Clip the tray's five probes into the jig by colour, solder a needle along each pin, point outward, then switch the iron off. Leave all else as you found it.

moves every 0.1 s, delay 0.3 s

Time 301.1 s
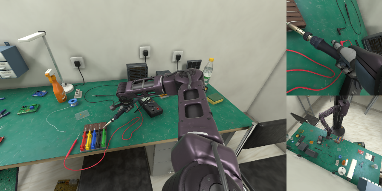C536 R480622378533593486457528586000t554581566i518529553m505530548r490530542l476536555e535551342 E446536

hold
hold
hold
hold
hold
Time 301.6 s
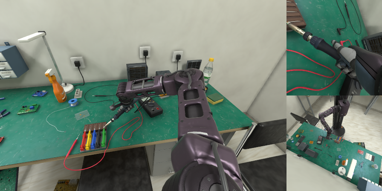C536 R480622378533593486457528586000t554581566i518529553m505530548r490530542l476536555e536551342 E446536

hold
hold
hold
hold
hold
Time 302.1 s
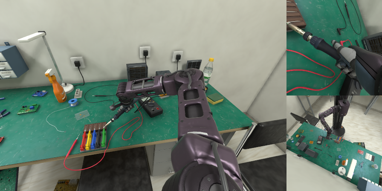C536 R480622378533593486457528586000t554581566i518529553m505530548r490530542l476536555e536551342 E446536

hold
hold
hold
hold
hold
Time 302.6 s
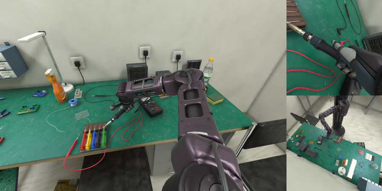C536 R480622378533593486457528586000t554581566i518529553m505530548r490530542l476536555e536551342 E446536

hold
hold
hold
hold
R499493499
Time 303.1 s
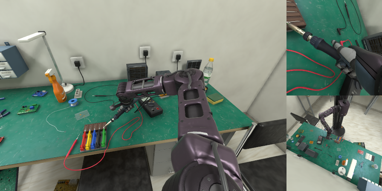C536 R480622378533593486457528586000t554581566i518529553m505530548r490530542l476536555e536551342 E446536

R497485498
R488483498
R477488498e480490503
R463493498
R454497498
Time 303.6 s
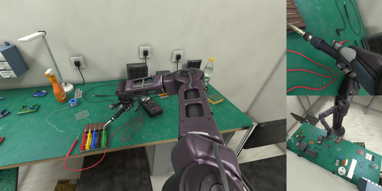C536 R480619378533593486457528586000t554581566i518529553m505530548r490530542l476536555e536551342 E446536

R450499497
R450499497
R450499497
R449499497
R450499496e450503489
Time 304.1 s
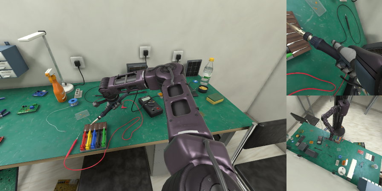C536 R462616378534593486458529586000t554581566i518529553m505530548r490530542l476536555e518547343 E446536

R451500496
R459504497
R469510498
R480518498
R487523498
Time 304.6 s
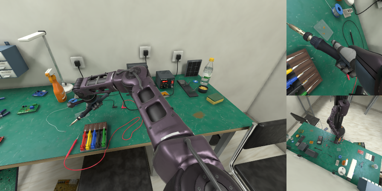C536 R434617376534593486458529586000t554581566i518529553m505530548r490530542l476536555e488551337 E446536

R493521499
R497515500
R500507502
R500501504
R500499505
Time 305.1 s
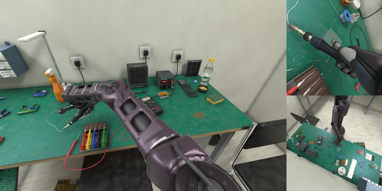C536 R425626376534593486458529586000t554581566i518529553m505530548r490530542l476536555e479559333 E446536

R500499504
R501499503
R501499502
R500499501
hold
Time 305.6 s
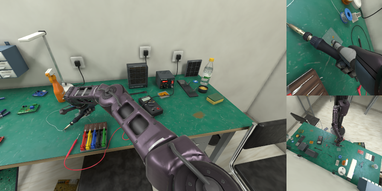C536 R425627378534593486457529586000t554581566i518529553m505530548r490530542l476536555e477561332 E446536

R500499500
R501498499
R501490499
R501480499
R504474499
